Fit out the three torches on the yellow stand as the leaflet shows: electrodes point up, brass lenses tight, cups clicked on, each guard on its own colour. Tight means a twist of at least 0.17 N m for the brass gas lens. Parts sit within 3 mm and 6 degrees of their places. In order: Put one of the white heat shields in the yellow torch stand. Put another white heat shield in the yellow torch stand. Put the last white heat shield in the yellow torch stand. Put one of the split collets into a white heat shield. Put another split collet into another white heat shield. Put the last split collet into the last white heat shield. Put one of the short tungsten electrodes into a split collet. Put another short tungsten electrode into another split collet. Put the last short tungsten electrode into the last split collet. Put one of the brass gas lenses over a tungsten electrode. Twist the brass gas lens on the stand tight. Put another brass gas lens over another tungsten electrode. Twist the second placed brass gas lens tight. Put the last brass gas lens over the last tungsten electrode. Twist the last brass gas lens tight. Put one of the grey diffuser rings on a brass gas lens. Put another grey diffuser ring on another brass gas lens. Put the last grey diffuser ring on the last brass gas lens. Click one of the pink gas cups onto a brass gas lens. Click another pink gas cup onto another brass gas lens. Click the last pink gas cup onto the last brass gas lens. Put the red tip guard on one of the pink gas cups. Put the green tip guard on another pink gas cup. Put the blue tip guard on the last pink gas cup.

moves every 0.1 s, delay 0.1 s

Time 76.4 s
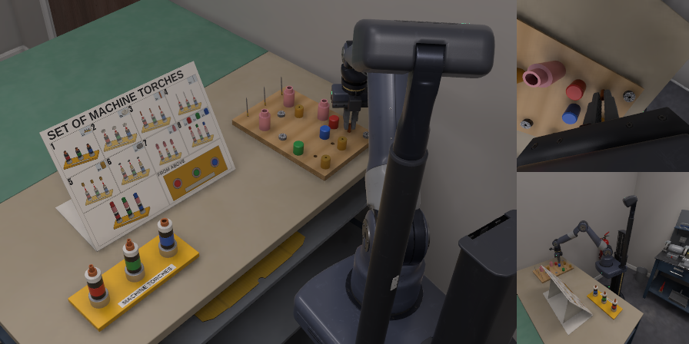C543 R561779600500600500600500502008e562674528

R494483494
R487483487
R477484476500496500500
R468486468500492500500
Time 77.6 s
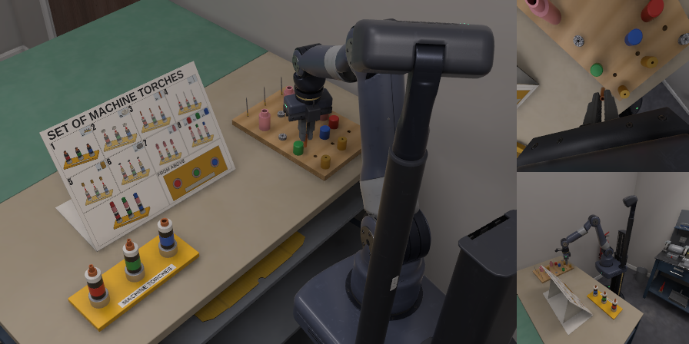C543 R522762563500600501593500536008e549655498

R463491464499490500500
R463491464500490501500
R464491464500489501500
R463491464499489500500
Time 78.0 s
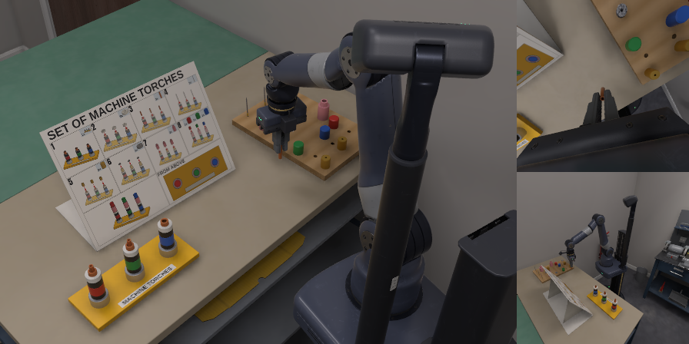C543 R507758550500600501588500548008e546653489

R462491464499489500500
R462491464499489501500
R463491464500489501500
R463492464500490500500
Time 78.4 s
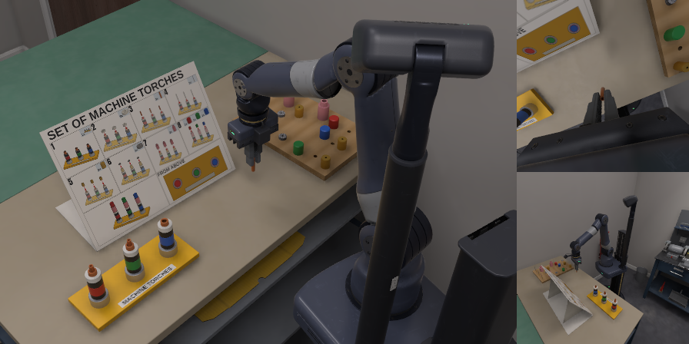C543 R490754534500600500578500562008e543652483

R463492465499490500500
R463492465499489501500
R462492464500489501500
R462493464500489500500
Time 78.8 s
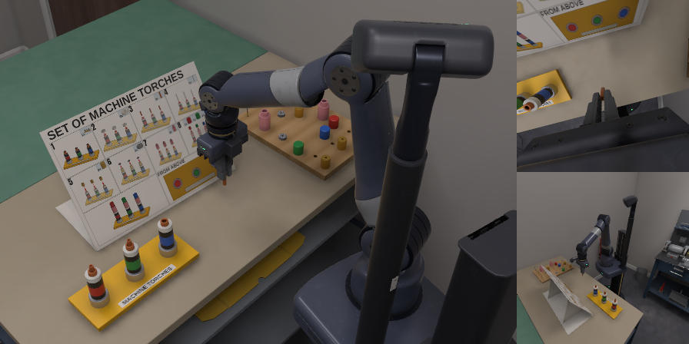C543 R474751519500600501567499574008e537653479

R462493464499489500500
R463493465499490501500
R463494465499492501500
R466496467500495501500
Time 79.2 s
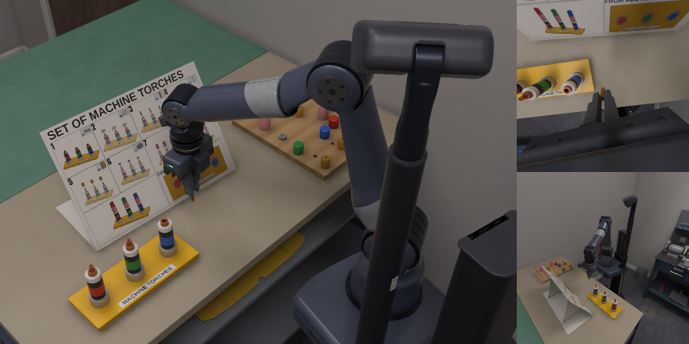C543 R454748501500600500554500584008e528655475

R474499475500498500500
R484501484
R493501493
R499501498
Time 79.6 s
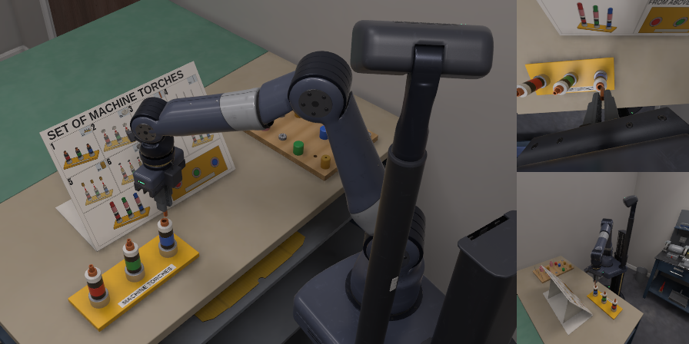C543 R446748493501600500552499585008e522658474

hold
hold
hold
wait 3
R502501500
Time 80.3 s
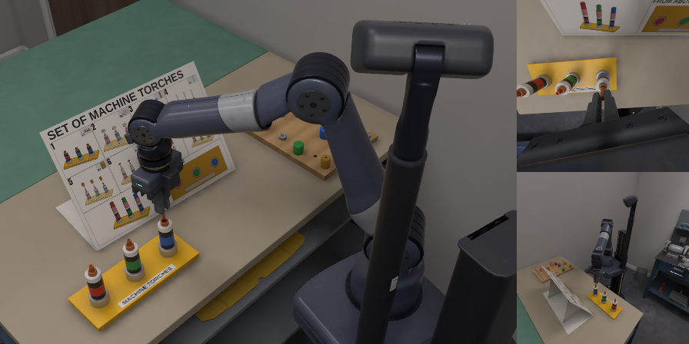C543 R446749493500600500552500585008e522658474

R503503500
R502504501
R501504501
R501504500
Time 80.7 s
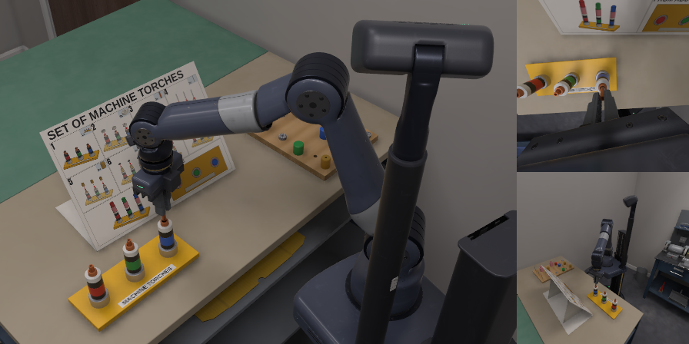C543 R446751493500600500552500585008e522658474

R502504500
R502505500
R501505500
R501505500
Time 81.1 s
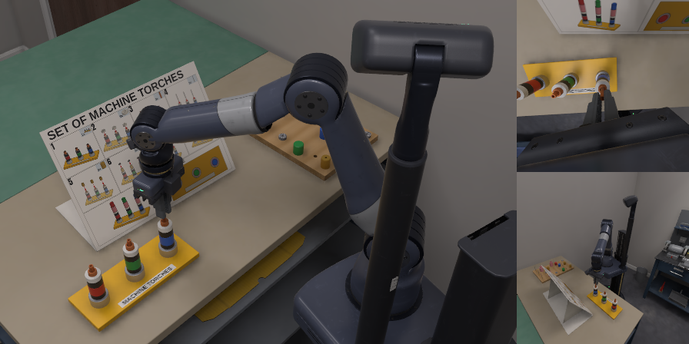C543 R446753493500600500552500585008e521659474

R501505500
R501505501
R501504501
R501504500
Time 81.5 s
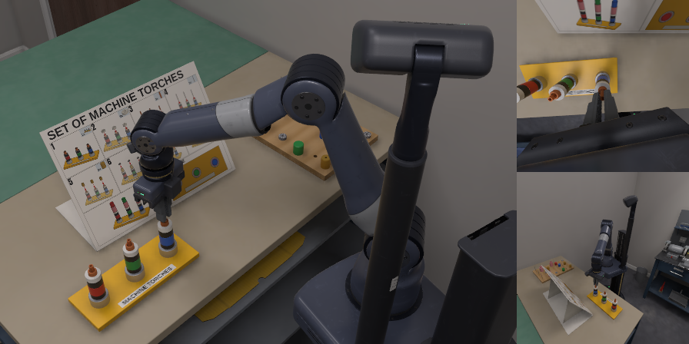C543 R446755493500600500552500585008e520659474

R502505500500500501500
R502505500
R501503500
hold
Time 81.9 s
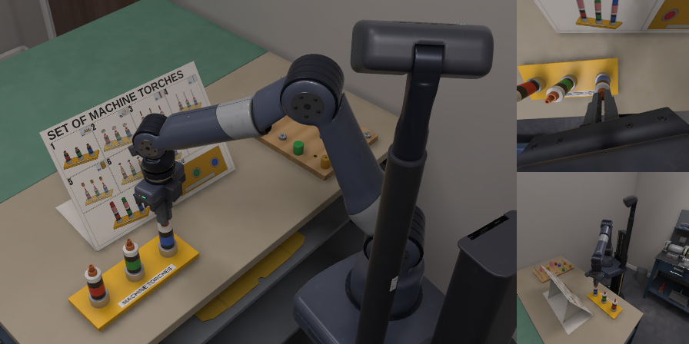C543 R446757493499600500552500585008e520659474

hold
R501501500500500500513
hold
hold
hold
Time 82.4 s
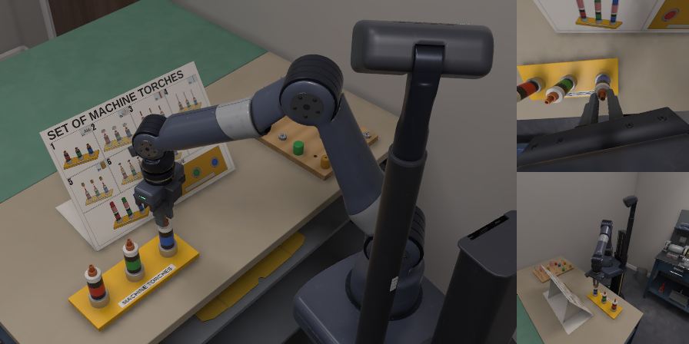C543 R446757493500600500552500585021e520659474

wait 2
R502494501
R502485503
R506479513500501500500
R512478528500503501500
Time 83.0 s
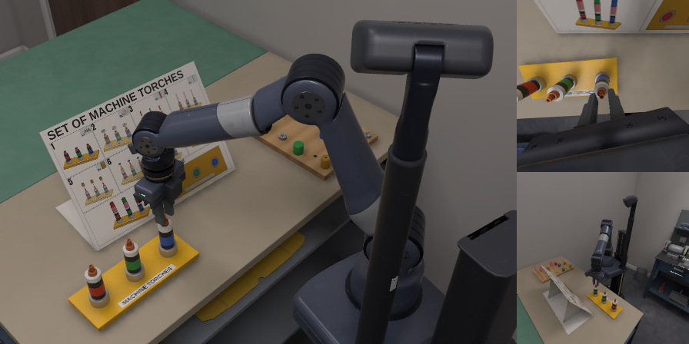C543 R447752496500600500553500585021e522658475

R518482541501504502500
R522488547502506502500
R524494549502508502500
R525498548502508502500
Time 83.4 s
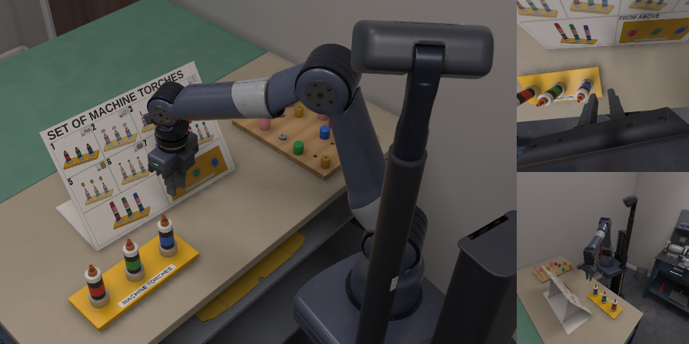C543 R455747512497600502559500581021e529656480

R527501548502508501500
R528502548502508502500
R527503548502507502500
R528503549502507502500
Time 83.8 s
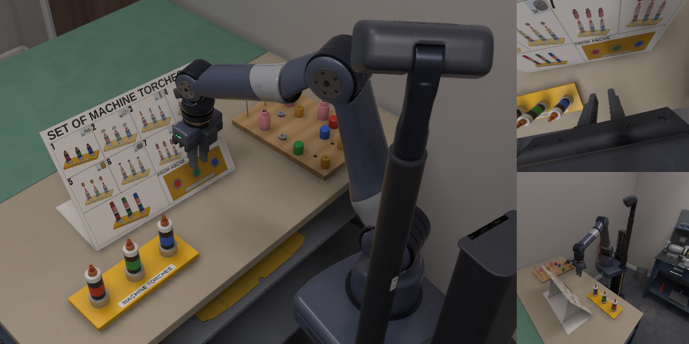C543 R466747533494600504568501573021e534655486

R527504548502508501500
R526505547503508501500
R525506549503508502500
R524507550503508502500
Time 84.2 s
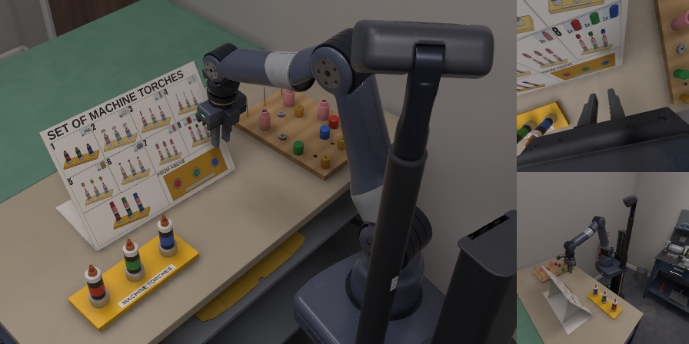C543 R479750557492599508577500564021e536657494

R522508551502508501500
R520507551502508501500
R517508551503508502500
R514509551503507502500
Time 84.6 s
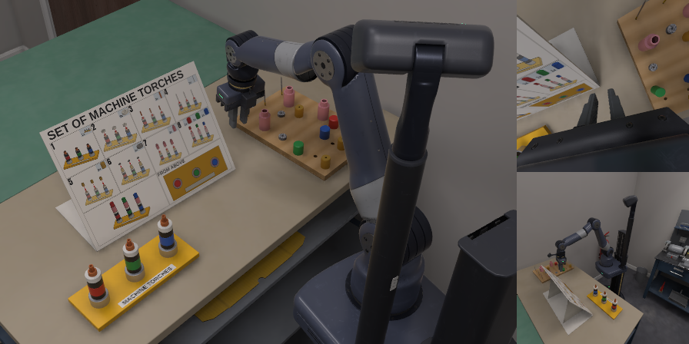C543 R487753577492599511583501555021e536663506

R512510554503507501500
R508510554503508501500
R504510552503507501500
R501511551502505501500
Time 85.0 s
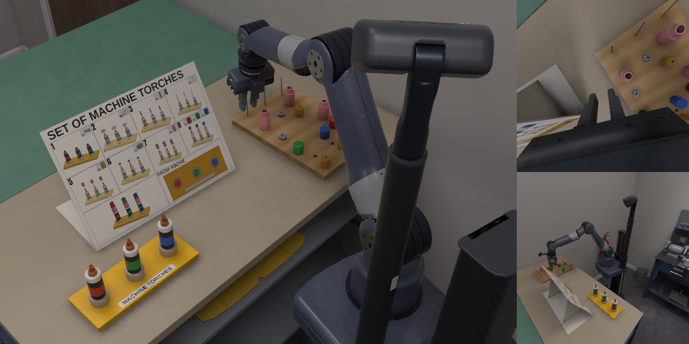C543 R492758600491598516589500545021e534674521

R499511544
R498510530
R498507517
R499503506501500500500
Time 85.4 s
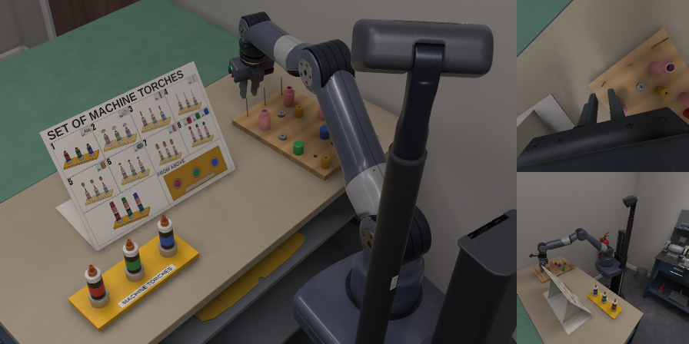C543 R492763617491598517591501543021e532687532

R500500501
hold
hold
hold
R500503500501500500496
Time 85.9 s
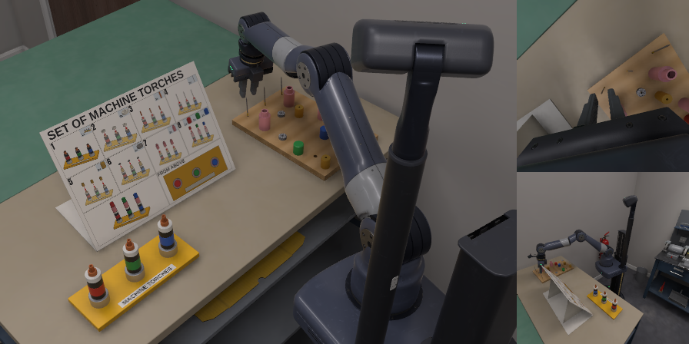C543 R492764618492598518591500542021e532688532

R499510502
R499516502
R500518501
R501516500
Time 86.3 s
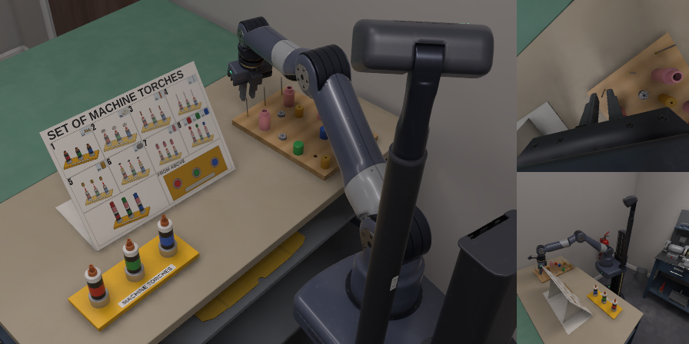C543 R491770619492598518591500542017e531690533

R501511499
R501506499
hold
hold
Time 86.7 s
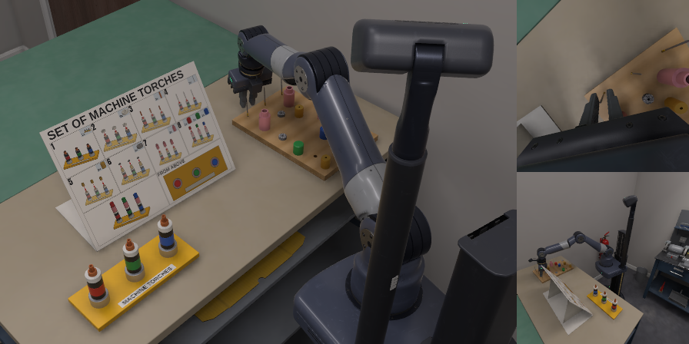C543 R491774619492598518591500542017e530691534

hold
R501499500500500500483
hold
hold
hold
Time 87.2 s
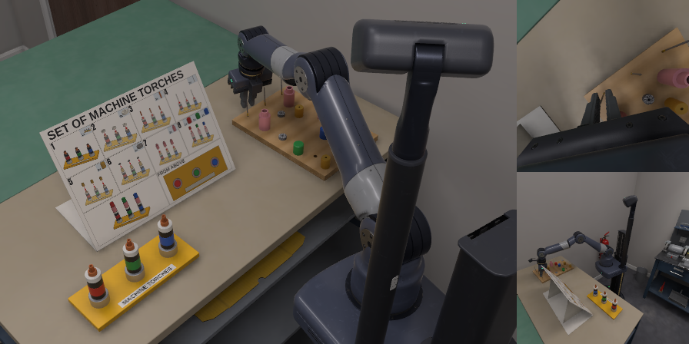C543 R491773619492598518591500542004e531691534

hold
hold
R500496499
R500489499
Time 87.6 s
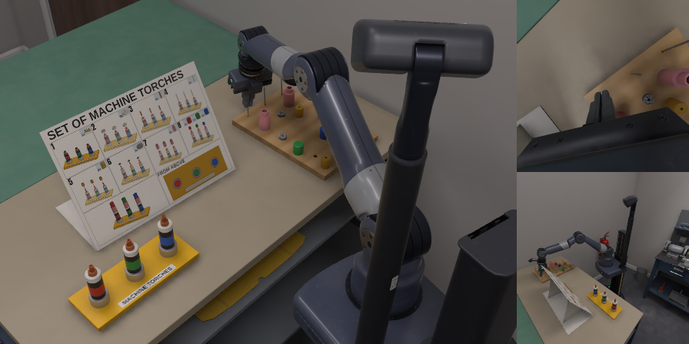C543 R491772619492598518591500542002e531691534

R501484494
R503483486
R505484472500499500500
R506486458500497500500
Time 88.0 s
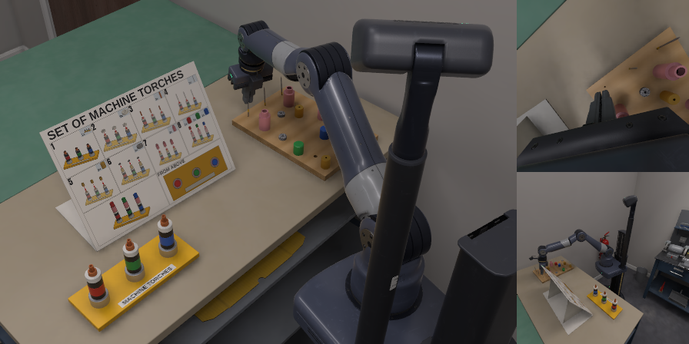C543 R492767613492598519590500543002e532683528

R504487449500494500500
R501488447499493500500
R498489447499493500500
R495489446500492500500
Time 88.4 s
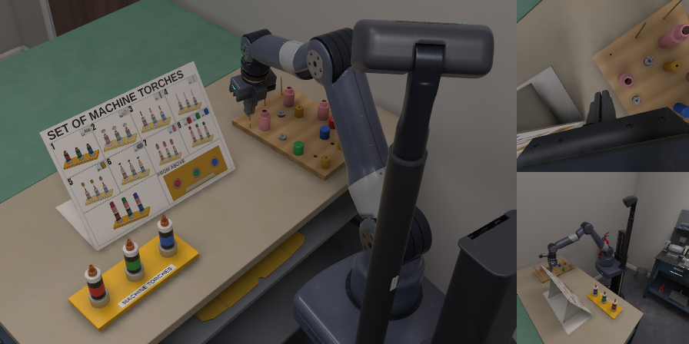C543 R492761590490598518586500552002e536667513

R492489448500492500500
R489489449499492500500
R486489449499492501500
R483489449500492501500
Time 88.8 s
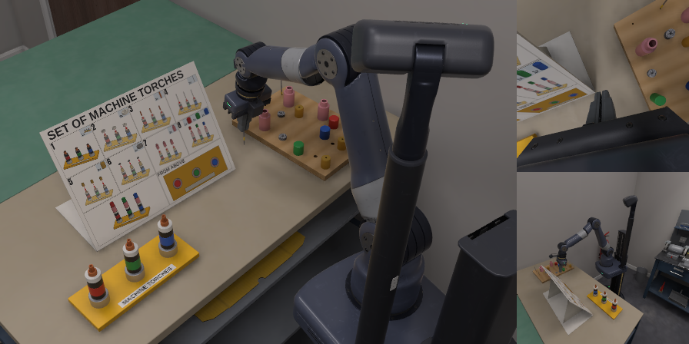C543 R486757568487598517579500562002e538658498

R480490452500492500500
R478490453500492500500
R476490454500492500500
R474490455499492501500
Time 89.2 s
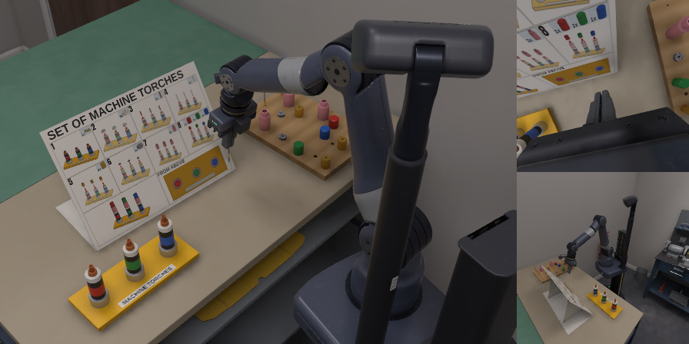C543 R475752544485598516570499572002e539654486

R472491456499491501500
R471491457500491500500
R470490457500492500500
R469490457499492501500
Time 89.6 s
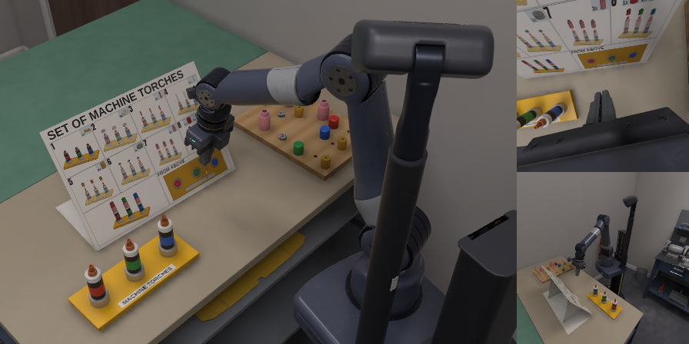C543 R463749528483598514561499579002e537653480

R467491458499492501500
R467492459500492501500
R467491460500492501500
R468491459500492501500
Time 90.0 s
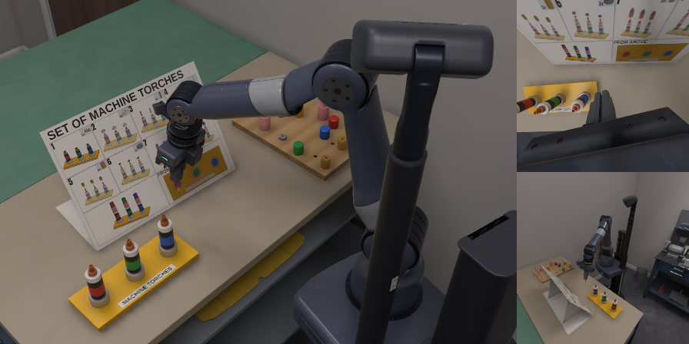C543 R448745510481597512551499586002e532654475

R467492458499492501500
R467491458499491501500
R468492459500491500500
R469492458500492500500
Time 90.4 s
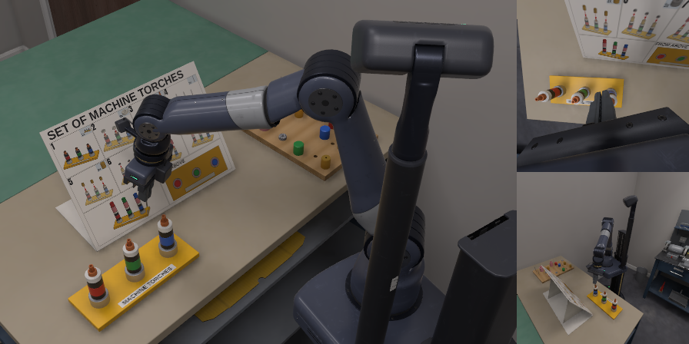C543 R431741489479597509538499592002e524657471

R470492457500492501500
R471492456500492501500
R472493457499493501500
R474494457499495501500
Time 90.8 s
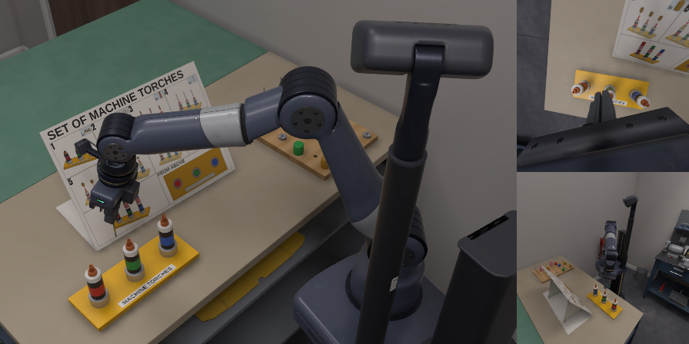C543 R418738470478597507528500596002e515661465

R479496462
R487500473
R493501485
R498501494
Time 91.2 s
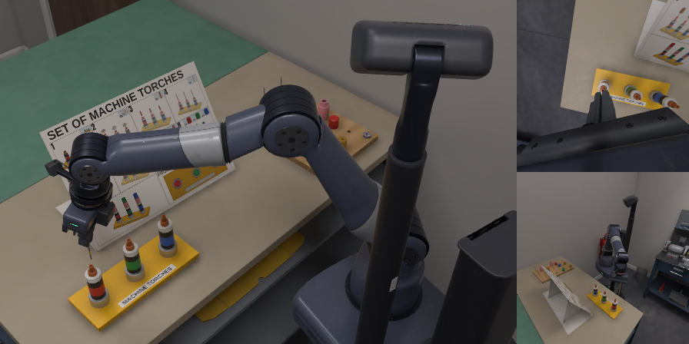C543 R412738460477597506527500596002e509666460

hold
hold
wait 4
R501500501
R501501502
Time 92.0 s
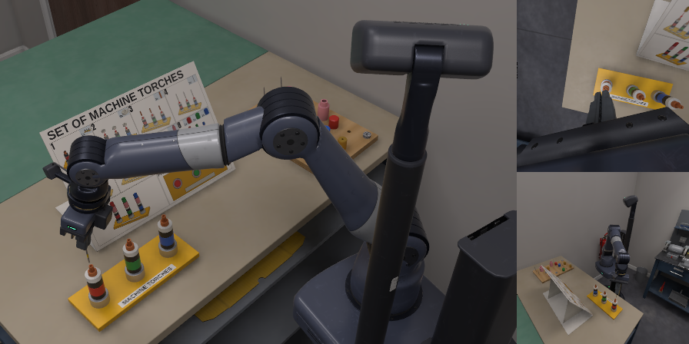C543 R412738459477597506527500596002e509666460

R502503502500500499500
R502504501
R501505500
R501504500
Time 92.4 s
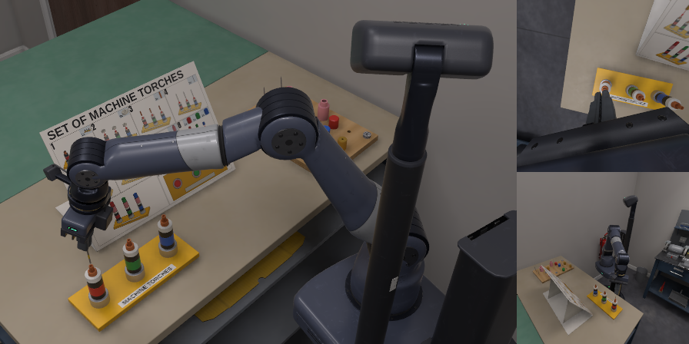C543 R412740460478597506527500596002e508666460

R501503500
R501503500
R501504500
R502505501
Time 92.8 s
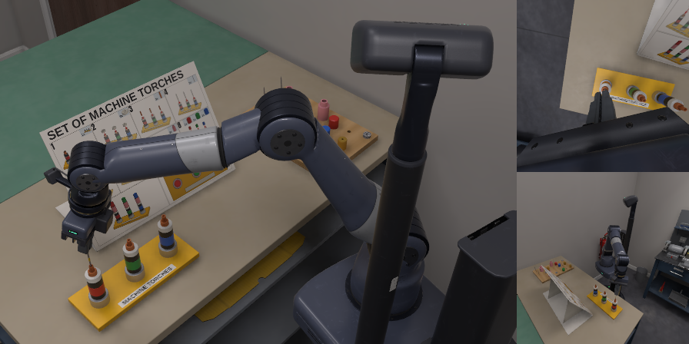C543 R412743460478597506527500596002e508667460

R502505501
R501504500
R501505500
R501505500
